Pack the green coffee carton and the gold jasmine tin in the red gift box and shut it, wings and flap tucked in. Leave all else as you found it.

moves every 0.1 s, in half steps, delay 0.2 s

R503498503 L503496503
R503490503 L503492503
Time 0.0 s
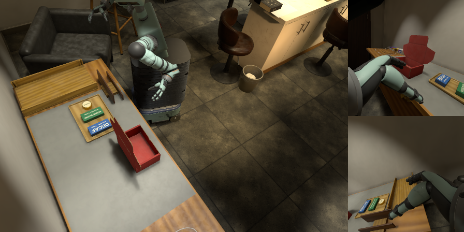C554 R401724585520543412402501478081t513490603i518589604m503590605e382715694 L492769480422550463471524593080t513510603i518411604m503411605e471707501

R504476504499500501500e503492500 L504478504499500501500e500480503
R506462505e506480503 L504464504e507462504
R509448505e510466504 L506452505e506450505
R507444504e513462504 L506444505e497446509
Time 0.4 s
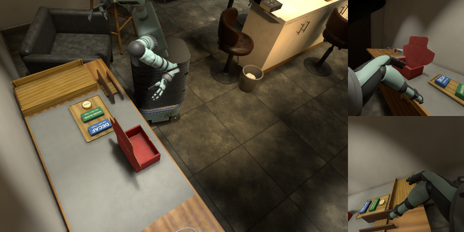C554 R401721585520543412402501478081t513490603i518589604m503590605e383714694 L492766480422549462471524593080t513510603i518411604m503411605e471705502

R503446503e514462505 L503444503500500500500e493446510
R497452503e513464507 L499450501e506440514
R496456502e513466507 L497454503500502500500e546404533
R499458501e511468505 L503454503e568394539
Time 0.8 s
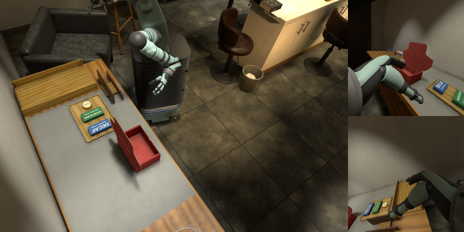C554 R403709586520543412402501478081t513490603i518589604m503590605e386705695 L493754481421549462471524593080t513510603i518411604m503411605e472693504

R503460503e510468504 L510454504500500503500e555418527
R500460503e510470504 L513450504499498504500e536438514
R496464502e510472504 L513450504499498504500e529446508
R496474502e507476504 L509460505499500504500e534454502
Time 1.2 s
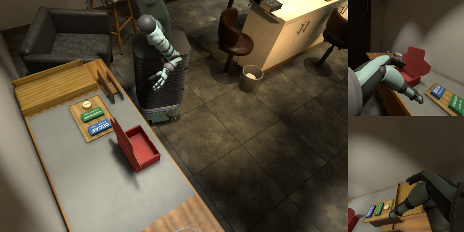C554 R402700586520543412402501478081t513490603i518589604m503590605e389697696 L493744481420547463471523593080t513510603i518411604m503411605e484673510

R496488502e503490500 L504478504e523474499
R499498501501500499500e499502499 Le506494500
hold
hold
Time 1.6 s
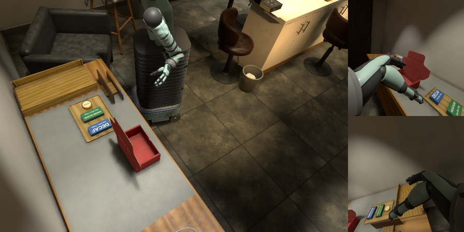C554 R401696585520543412402501478081t513490603i518589604m503590605e390692697 L495738481419545462470523592080t513510603i518411604m503411605e490664511

hold
hold
B500502500
B499506502
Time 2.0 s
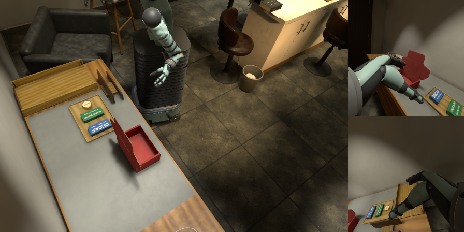C554 R401696585520543412402502478081t513490603i518589604m503590605e390693697 L494738481419545462470523592080t513510603i518411604m503411605e490664511

B498512504
B497519505
B496526506
B495531508
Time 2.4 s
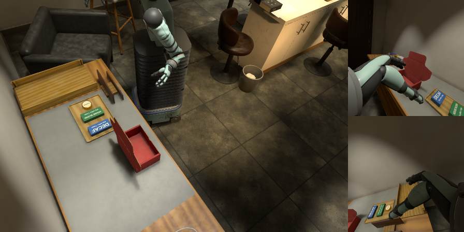C554 R403696582521543412403502478081t513490603i518589604m503590605e391693694 L497737478420545461469524592080t513510603i518411604m503411605e492664508

B495537510
B494542512
B493547513
B492551514
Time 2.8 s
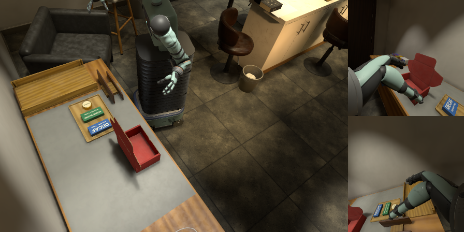C554 R409696568523543413403502475081t513490603i518589604m503590605e395693678 L506737467421545460467524591080t513510603i518411604m503411605e500664496

B491555515
B491560516
B491563517
B490565518
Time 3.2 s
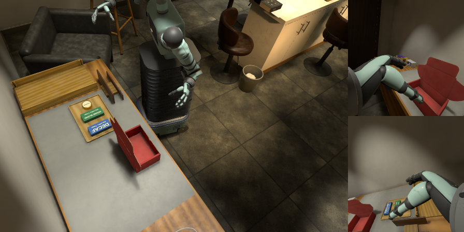C554 R423696540527543414404502471081t513490603i518589604m503590605e403693654 L525737444423545456462524590080t513510603i518411604m503411605e516664475

B489567518
B489569518
B489570519
B489571520
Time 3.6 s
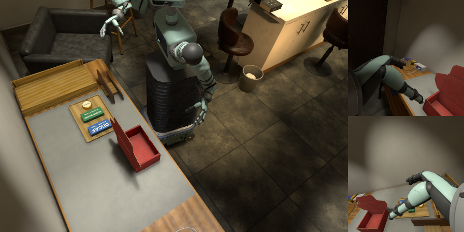C554 R441696509532543416406502465081t513490603i518589604m503590605e414693622 L548738418425545452458523587080t513510603i518411604m503411605e537664450

B489571519
B489570519
B489568519
B489567518
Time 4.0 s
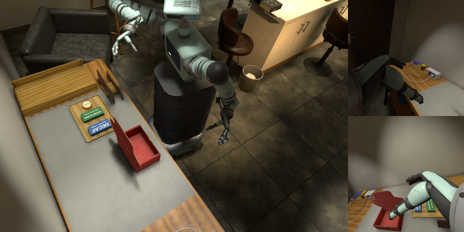C554 R460696481536543417408502461081t513490603i518589604m503590605e428693588 L571738396428545448453523585080t513510603i518411604m503411605e561664424

B490564517
B490562517
B491559516
B492555515
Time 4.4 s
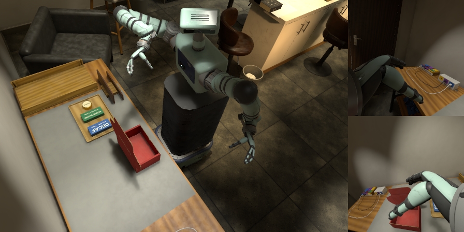C554 R484696449541543420411502455081t513490603i518589604m503590605e444693558 L600738371431545443448523582080t513510603i518411604m503411605e585664401

B493550513
B493545512
B494540511
B495535510
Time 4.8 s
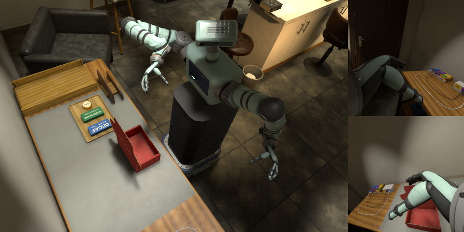C554 R502696426545543422413502451081t513490603i518589604m503590605e458693533 L622738354434545440444523580080t513510603i518411604m503411605e606664383

B495530508
B496524506
B498517505
B499511503
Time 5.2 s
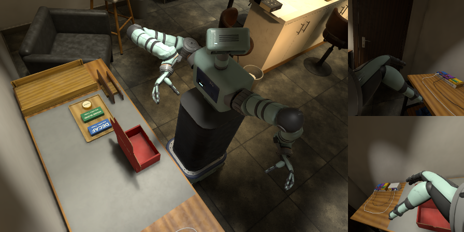C554 R514696413547543423414502448081t513490603i518589604m503590605e468693517 L636738344435545438442523578080t513510603i518411604m503411605e621664372

hold
hold
hold
hold
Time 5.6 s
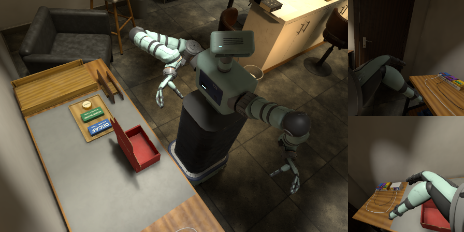C554 R517696410548543423415502448081t513490603i518589604m503590605e471693512 L640738341436545438441523578080t513510603i518411604m503411605e625663368

hold
hold
R501498501501500499500
R499502507503500491500
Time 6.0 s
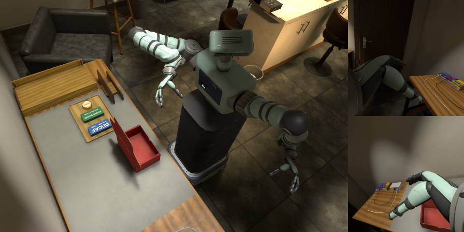C554 R517696410548543423415502448081t513490603i518589604m503590605e471693512 L639738342436545438441523578080t513510603i518411604m503411605e625664368

R497508509504500481500e496506510
R499514510508500471500e499504510
R502518510512500461500e495510514
R500520511513502449500e496514516
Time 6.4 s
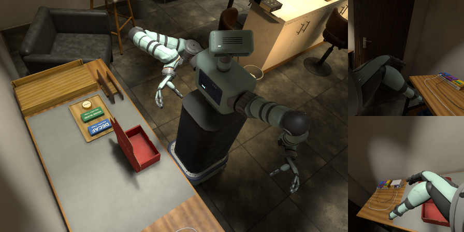C554 R517697411552540424415512448081t513490603i518589604m503590605e471693513 L639738342436545438441523578080t513510603i518411604m503411605e625664368

R499520516515506437500e494516524
R499518518519506427500e495516526
R496516519519510416500e497518527
R494506519520514406500e495520534
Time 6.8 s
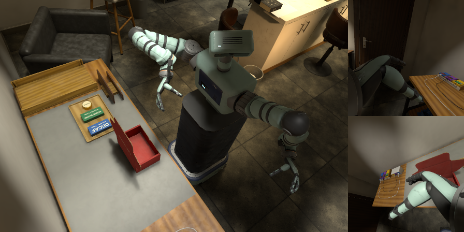C554 R518702413564523426428551454081t513490603i518589604m503590605e470696517 L640738341436545438441523578080t513510603i518411604m503411605e625664368

R486500517524518396500e497518535
R478494515523522387500e497522538
R465488514523528379500e498524542
R447480513524534372500e503520541
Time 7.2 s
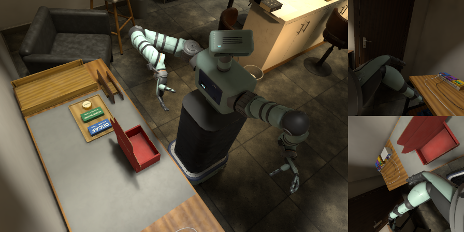C554 R515702416557487419481594471081t513490603i518589604m503590605e469700524 L640738342436545438441523578080t513510603i518411604m503411605e625664368

R430480511524538366500e504518542
R414486513521540361500e506520544
R396494515518544358500e507522545
R380504519518548358500
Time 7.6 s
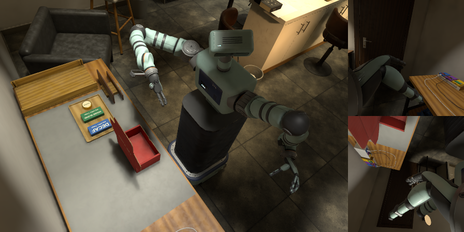C554 R500698418505468405567572479081t513490603i518589604m503590605e469704533 L639738342436545438441523578080t513510603i518411604m503411605e626664368

R369520528515552358500
R367538537510554358500
R369554549506558363500
R376568559503560368500e515504539
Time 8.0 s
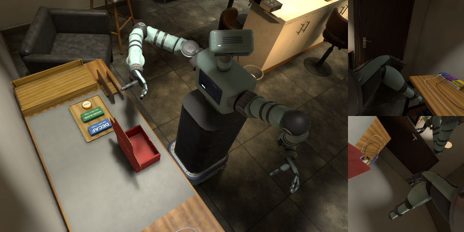C554 R470703423451507413585482450081t513490603i518589604m503590605e472707544 L639738342436545438441523578080t513510603i518411604m503411605e626664368

R389578569500562374500e515508536
R405586578499562381500e517506538
R422586583498562391500
R440584584497560401500
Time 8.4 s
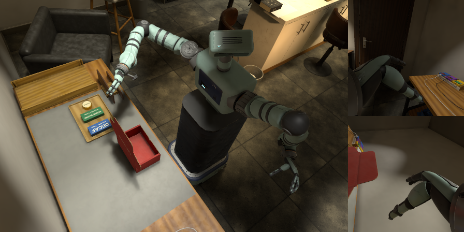C554 R443721437451561438505431428081t513490603i518589604m503590605e475709553 L639738342436545438441523578080t513510603i518411604m503411605e625664368

R457578581496558411500
R473572576498556421500
R484564570498550432500e510502518
R493554562500544442500e510502515
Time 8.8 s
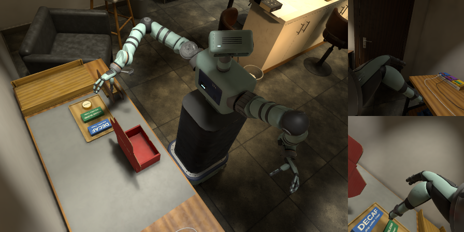C554 R432741456482585451429454446081t513490603i518589604m503590605e479708560 L639738342436545438441523578080t513510603i518411604m503411605e625664368

R499542551499536452500e507498510
R501532542499530463500e507496510
R504522531501522473500e504502507
R503512520501514484500e501500501
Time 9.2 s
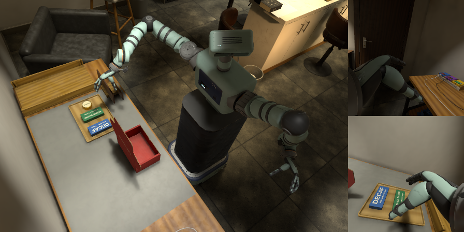C554 R431753469504587451404489474081t513490603i518589604m503590605e482707563 L639737342436545438441523578080t513510603i518411604m503411605e625664368

R502504510501506493500
hold
R503498500500500500500
hold
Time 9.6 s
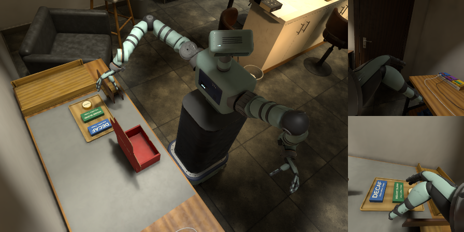C554 R431756473509587451402500483081t513490603i518589604m503590605e483707565 L639738342436545438441523578080t513510603i518411604m503411605e625664368

hold
R501496501
hold
R503492503
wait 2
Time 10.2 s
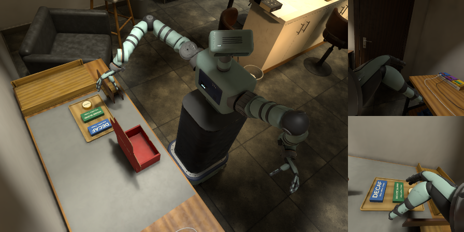C554 R431756472509587451402500483081t513490603i518589604m503590605e483707565 L639738342436545438441523578080t513510603i518411604m503411605e625664368

hold
hold
L503496503500502497500
L504492504498504490500
L509490505498504482500
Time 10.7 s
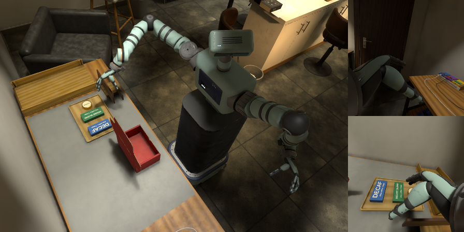C554 R431755473509587451402500483081t513490603i518589604m503590605e483707565 L639738342436546438442524578080t513510603i518411604m503411605e625664368

L510486507499506475500e479498499
L512482508498510468500e474496498
L513478509497514459500e472494501
L516474512497516453500e467494500
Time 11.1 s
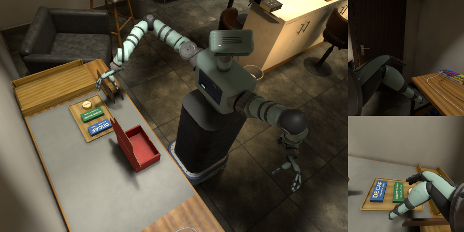C554 R431755473509587451402500483081t513490603i518589604m503590605e483707565 L641736343441555440450533580080t513510603i518411604m503411605e623663368

L517472514498518446500e462494500
L516468515498522438500e455494501
L516462518498526432500e448498500
L515456519499528428500e442502500
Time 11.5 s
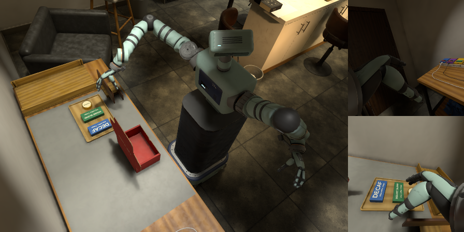C554 R431755473509587451402500483081t513490603i518589604m503590605e483706565 L645731345459573446478549584080t513510603i518411604m503411605e616661368

L512452519499530422500e435504499
L509448520502534416500e431510498
L506442522504538411500e426516499
L498438523507542408500e419524501
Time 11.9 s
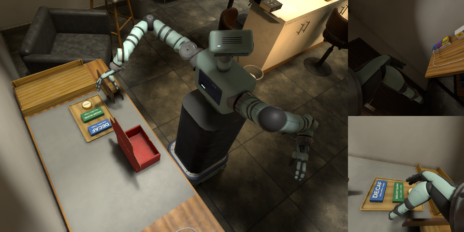C554 R431755473509587451402500483081t513490603i518589604m503590605e483707565 L649722350496587450527549583080t513510603i518411604m503411605e603661369

L489436523510546405500e417534501
L479432522513550402500e414542504
L470430521517554400500e408552504
L455432521521556399500e410564508
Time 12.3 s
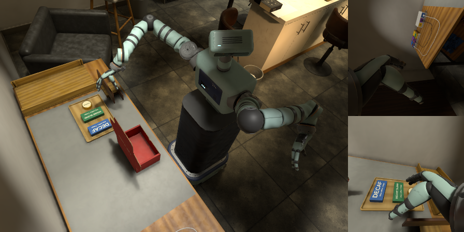C554 R431755473509587451402500483081t513490603i518589604m503590605e483707565 L649707355540576449575506566080t513510603i518411604m503411605e586666369

L444436522525560397500e411576510
L430440522531562397500e416588514
L416448522538564396500e419602520
L402456523546564392500e423614529
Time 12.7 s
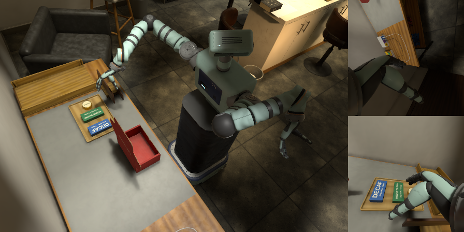C554 R431755473509587451402500483081t513490603i518589604m503590605e483706565 L638692359562543434572435526080t513510603i518411604m503411605e566680372

L383460528559562382500e432636535
L360464538572554365500e449664540
L342462546577532353500e476678535
L332460548560504351500e513668518
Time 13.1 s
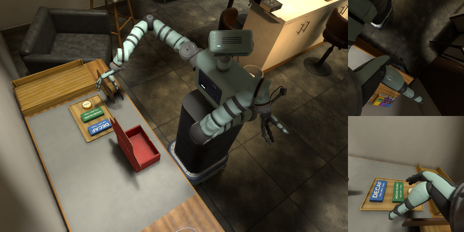C554 R431755473509587451402500483081t513490603i518589604m503590605e483707565 L613682365553519417492404473080t513510603i518411604m503411605e549705378

L329460539527486355500e545640490
L339466522490486370500e574596454
L361474501465500388500e596544418
L390482482459512404500e610498398
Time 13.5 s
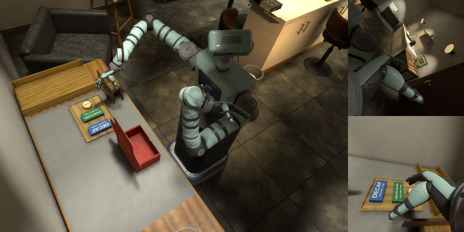C554 R431755473509587451402500483081t513490603i518589604m503590605e483706565 L575672376558483420419476447080t513510603i518411604m503411605e551740381

L411490472461512414500e619470400
L420492471456506412500e625454411
L426484488442502413500e622452431
L430478511435510423500e596458456
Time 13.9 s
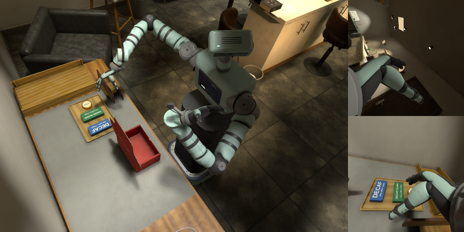C554 R431755473509587451402500483081t513490603i518589604m503590605e483706565 L549668373521429433416522451080t513510603i518411604m503410605e573743361

L429476523440522427500e571466474
L424484525450530425500e556474481
L420498518462534421500e549476486
L418514508475536416500e545476490
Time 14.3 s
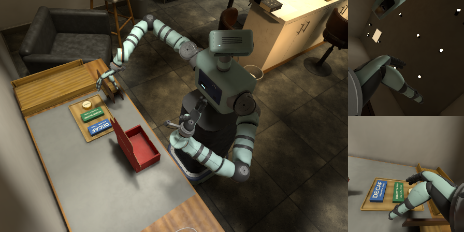C554 R431755473509587451402500483081t513490603i518589604m503590605e483706565 L531664377468409473430542442080t513510603i518411604m503410605e594734351

L423528497490536411500e544476492
L433542487503534409500e545476493
L441554478513530408500e544474494
L454562470524524407500e538474497
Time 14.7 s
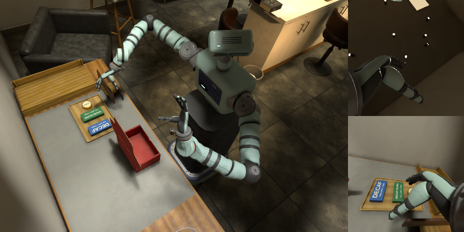C554 R431755473509587451402500483081t513490603i518589604m503590605e483706565 L510671379416445500453572450080t513510603i518411604m503410605e604730348

L466568466534518411500e538476497
L482568464541512415500e534474499
L495568462543506419500e533474500
L506568462546498425500e531476502
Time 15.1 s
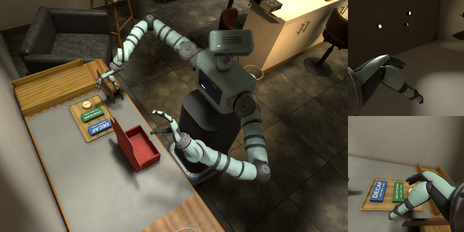C554 R431755473509587451402500483081t513490603i518589604m503590605e483706565 L500689373401508512504596471080t513510603i518411604m503410605e612725347

L514566461547490429500e528478502
L523560467546486436500e526480502
L529552469543482442500e524476503
L535542475538480448500e521478504
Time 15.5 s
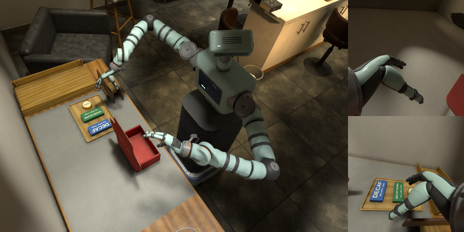C554 R431755473509587451402500483081t513490603i518589604m503590605e483706565 L501704365416550521551586500080t513510603i518411604m503410605e620720347

L539528482535480454500e519478504
L541516489531480461500e516478504
L541502500524482465500e514470505
L540490510520484470500e514468505
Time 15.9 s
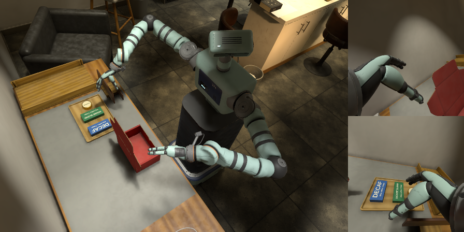C554 R431755473509587451402500483081t513490603i518589604m503590605e483707565 L509716359440574530579550535080t513510603i518411604m503410605e625715348

L540478519516486477500e510474504
L539474526511488483500
L536470526507490484500
L532470527504494487500
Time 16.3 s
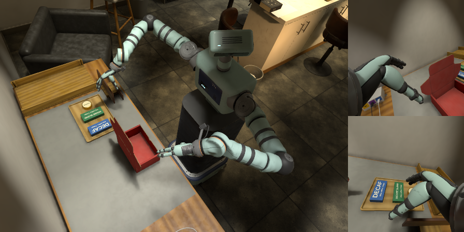C554 R431755473509587451402500483081t513490603i518589604m503590605e483706565 L518714362452580535582527551080t513510603i518411604m503410605e629709350

L526474525503496491500
L523480519503496494500
L517486514501498496500
L509492508
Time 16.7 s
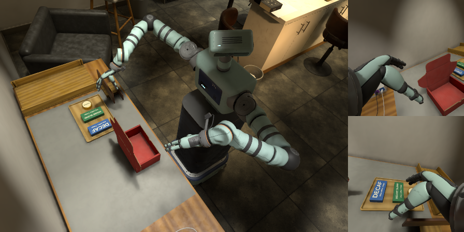C554 R431755473509587451402500483081t513490603i518589604m503590605e483706565 L525708367457583535581519556080t513510603i518411604m503410605e632702352

hold
hold
hold
hold
L504496501
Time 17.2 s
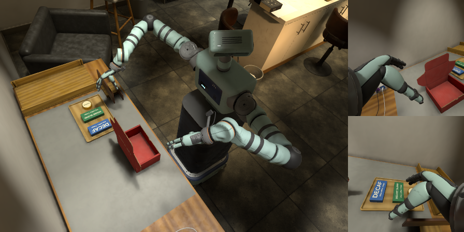C554 R431755473509587451402500483081t513490603i518589604m503590605e483706565 L526707368458584535581517556080t513510603i518411604m503410605e633700353

L504494501
hold
hold
R483506506t500501500i500499500m500499500 L482504508t500499500i500501500m500501500
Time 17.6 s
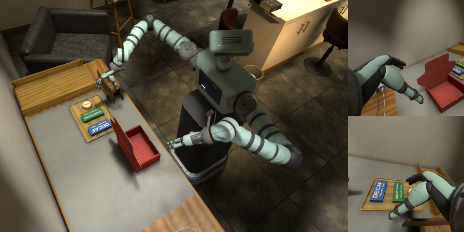C554 R431755473509587451402500483081t513490603i518589604m503590605e483706565 L527707368458584535581518556080t513510603i518411604m503410605e633700353

R464518515i500498501 L458512518t500494501i500506501m500507500
R447528521t500508502i500495501m500497500 L434520526t500489501i500512501m500512500
R436530525t500503501i500497501m500498500 L420524529t500485501i500514501m500512500
R431534526t500506502i500497501 L415524532t500487500i500512500m500512500
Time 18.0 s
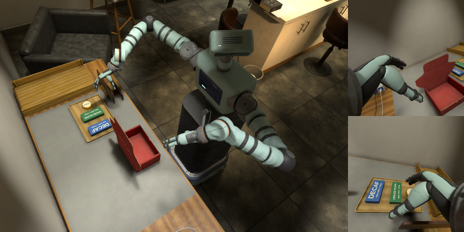C554 R426758475509587451402500482081t513491603i518588605m503589605e483708564 L520709371458584535581517556080t513507604i518415605m503414605e627703350

R431536526t500499500m500497500 L416524534t500488500i500511500m500512500
R433536525 L418524532t500488500i500511500m500512500
R434538520t500499500 L418526532t500488500i500511500m500512500
R438546513 L416526531t500495500i500502500m500501500
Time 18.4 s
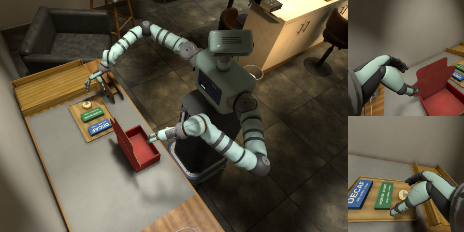C554 R410766480509587451402501482078t513495605i518584606m503586605e479714561 L501715378458584535581517556049t513491605i518430606m504429605e605710347

R444552505i500501500 L415526530t501487498i500507499m500503499
R455556496 L417526524501498501500t500499500i500503500m500503500
R467556488 L423524515t500496499i500506499m500504499
R480546484 L442518506t501488497i500511498m500507499
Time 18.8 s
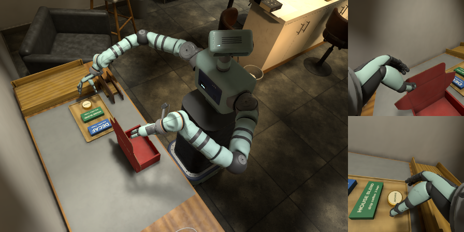C554 R396778482509586451402501482078t513495605i518585606m503585605e475724552 L482722385458584535581517556030t513480604i518439605m504436605e585715351

R491530483 L463512501t500501500i500501500m500500501
R501514490 L484504499t499504501i500496501m500500501
L497498500t499508502
hold
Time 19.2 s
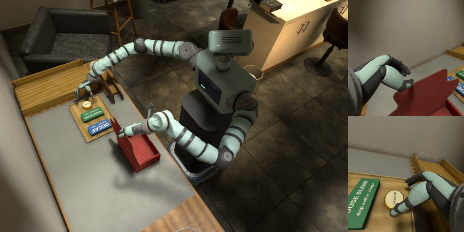C554 R392787480509586451402500482078t513495605i518585606m503585605e473733544 L470726386458584535581517556017t514473603i518447604m504441605e573718356

Li500499500
hold
hold
R503494497 L506498497
R504494496 L506498497
